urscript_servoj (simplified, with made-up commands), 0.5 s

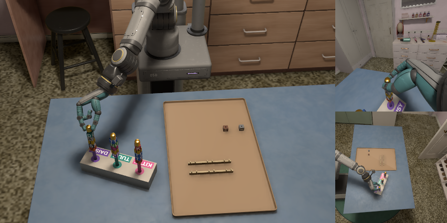R joints 0 26 -23 94 126 -21 -39, 603 -247 1022, 73 -3 -68, -9 -99 -5, 4, tips 14 26 105, 13 49 105, 6 37 56. Torso joints 514. Base. Camera 1371 -81 1852, -70 5 -71, 8 100 0
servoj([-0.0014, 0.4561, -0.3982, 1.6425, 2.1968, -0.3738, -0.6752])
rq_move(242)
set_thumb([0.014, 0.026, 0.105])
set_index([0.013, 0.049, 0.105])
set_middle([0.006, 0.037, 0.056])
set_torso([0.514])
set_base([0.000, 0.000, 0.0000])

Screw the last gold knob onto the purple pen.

servoj([-0.0132, 0.4692, -0.4127, 1.6500, 2.1779, -0.3587, -0.6432])
rq_move(255)
set_thumb([0.013, 0.036, 0.101])
set_index([0.015, 0.039, 0.103])
set_middle([0.006, 0.038, 0.054])
set_base([0.000, 0.000, -0.0001])
